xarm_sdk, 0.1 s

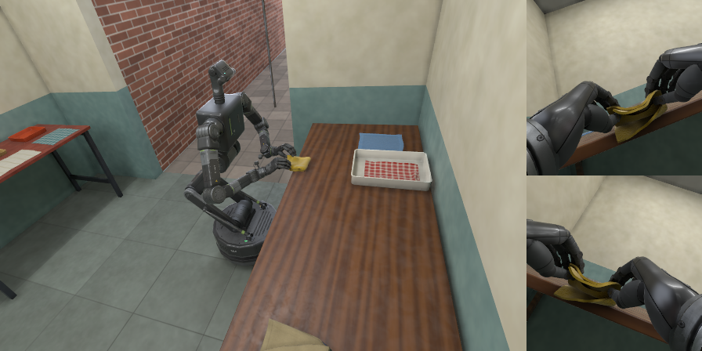R 403 -45 35, 85 41 -34, 37 0 93, 0, tips 16 43 122, 22 59 126, 3 58 125, -13 52 122, -28 54 109. L 404 48 36, 85 -39 -34, -37 0 -93, 1, tips 16 -43 122, 22 -59 126, 4 -58 125, -12 -52 122, -27 -55 109. Base. Camera 829 -1388 986, -33 74 -58, 94 31 -13
right.set_servo_cartesian([403.2, -44.6, 35.0, 110.2, -8.6, 112.4])
right.set_gripper_position(1)
right.move_thumb(15.7, 43.2, 122.2)
right.move_index(22.1, 58.9, 126.0)
right.move_middle(3.3, 57.9, 125.0)
right.move_ring(-12.7, 51.9, 121.7)
right.move_little(-27.5, 53.8, 109.2)
left.set_servo_cartesian([403.7, 47.6, 35.8, -110.1, -8.5, -111.7])
left.set_gripper_position(5)
left.move_thumb(16.4, -43.1, 122.3)
left.move_index(22.4, -59.3, 126.0)
left.move_middle(4.1, -58.0, 124.7)
left.move_ring(-12.4, -52.4, 121.7)
left.move_little(-27.3, -54.8, 109.3)
base.move(0.0, 0.0, 0.0)

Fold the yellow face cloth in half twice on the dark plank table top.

right.set_servo_cartesian([411.3, -45.6, 54.8, 113.4, -9.9, 111.9])
right.set_gripper_position(0)
right.move_thumb(19.3, 70.9, 107.3)
right.move_index(19.7, 37.4, 117.0)
right.move_middle(4.1, 49.3, 120.7)
right.move_ring(-12.7, 51.8, 121.6)
right.move_little(-27.5, 52.9, 109.1)
left.set_servo_cartesian([409.8, 48.6, 55.5, -113.4, -9.8, -111.1])
left.set_gripper_position(0)
left.move_thumb(19.4, -71.2, 107.2)
left.move_index(19.8, -37.7, 116.9)
left.move_middle(4.9, -49.0, 120.7)
left.move_ring(-12.4, -52.1, 121.7)
left.move_little(-27.3, -54.0, 109.3)
base.move(0.2, 0.0, 0.0)
